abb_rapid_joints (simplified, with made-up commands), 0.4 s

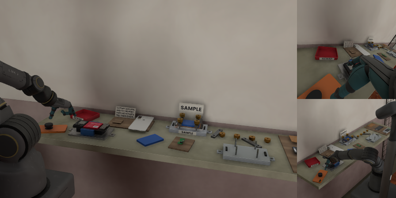R joints 78 -39 95 128 20 17 75, 474 109 74, 36 27 -89, 58 -82 -1, 60, tips 12 -10 103, 13 89 104, 5 37 65. Torso joints 537. Base. Camera -526 -501 512, 93 23 -30, 24 -97 2
MoveAbsJ [78.4,-39.1,94.7,128.1,19.7,17.4,75.5], v10, fine, tool0;
g_MoveTo 60.2;
Set_thumb [12.3,-9.8,103.4];
Set_index [13.0,88.8,103.9];
Set_middle [4.9,37.1,65.0];
Set_torso [537.0];
Set_base [0.0,0.0,0.0];

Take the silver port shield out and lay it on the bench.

MoveAbsJ [81.0,-40.0,94.5,126.8,19.6,21.0,75.9], v30, fine, tool0;
g_MoveTo 41.9;
Set_thumb [12.6,4.4,96.7];
Set_index [13.0,77.6,100.0];
Set_middle [5.0,36.5,62.3];
Set_base [-0.2,0.0,0.0];
